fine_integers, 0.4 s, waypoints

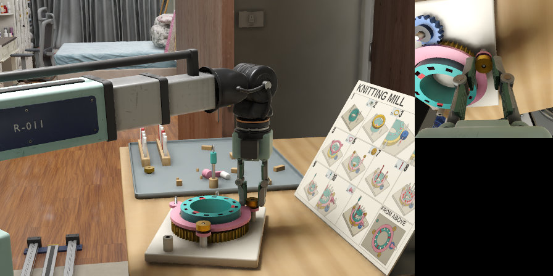R 648 -171 71, 0 0 -100, 47 -88 0, 24. Base. Camera -260 -863 479, 72 64 -24, 66 -75 -1
64790,-17125,7149,30444,7652,-21,2401,0,0,0

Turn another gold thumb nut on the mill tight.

64923,-17119,7146,30441,-7705,-43,18,1,7,-2
